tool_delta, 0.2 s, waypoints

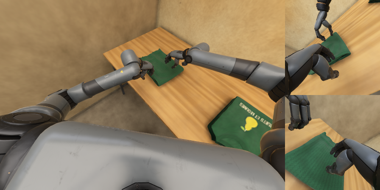R 204 511 529, -10 99 11, -63 -15 76, 42, tips 17 17 123, 26 76 125, 6 76 125, -15 76 121. L 31 511 420, 1 100 2, -76 2 -65, 41, tips 16 -18 123, 26 -76 125, 6 -76 124, -15 -76 121. Base. Head 9 62. Camera 621, 0 88 47, 100 0 0

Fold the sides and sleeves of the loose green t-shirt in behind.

R483486498499500501499t500500500i500500500m500500500r500500500 L512489501502499483499t500500500i500500500m500500500r500500500 B500500500
